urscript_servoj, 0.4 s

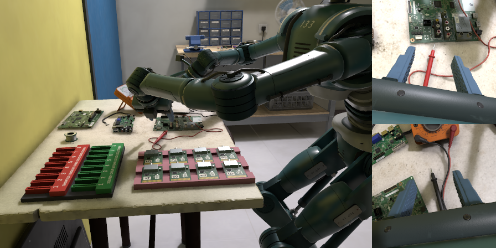R joints 58 53 -68 118 -150 79 74, 531 -242 790, 68 -12 -72, -19 -98 -2, 58. L joints 74 25 -78 69 -64 67 -67, 535 5 792, -13 -70 -70, -98 19 0, 58. Torso joints 249. Base. Camera 378 985 1116, 7 -94 -33, -100 -7 -2
servoj([1.0104, 0.9330, -1.1885, 2.0539, -2.6159, 1.3860, 1.2869]) # right
rq_move(121) # right
servoj([1.2916, 0.4311, -1.3687, 1.2031, -1.1231, 1.1710, -1.1657]) # left
rq_move(120) # left
set_torso([0.249])
set_base([0.000, 0.000, 0.0000])

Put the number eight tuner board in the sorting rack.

servoj([1.0235, 0.9372, -1.2141, 2.0527, -2.6186, 1.3752, 1.3014]) # right
servoj([1.2878, 0.4300, -1.3744, 1.2009, -1.1206, 1.1643, -1.1717]) # left
set_torso([0.261])
set_base([0.000, 0.000, -0.0001])
